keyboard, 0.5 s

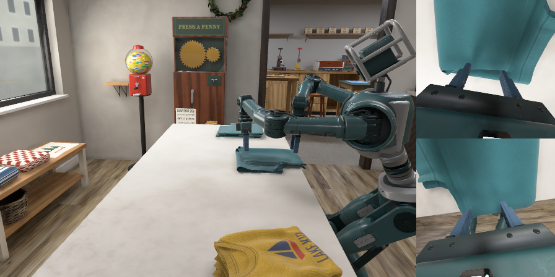R 398 432 1367, -6 99 -8, 7 9 99, 64. L 179 430 1384, 4 99 -9, -7 -9 -99, 64. Base. Camera 1296, 0 27 96, 100 0 0

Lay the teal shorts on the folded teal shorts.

R> d2 r2 w61 k2 x14 L> a1 r1 w59 k2 x12
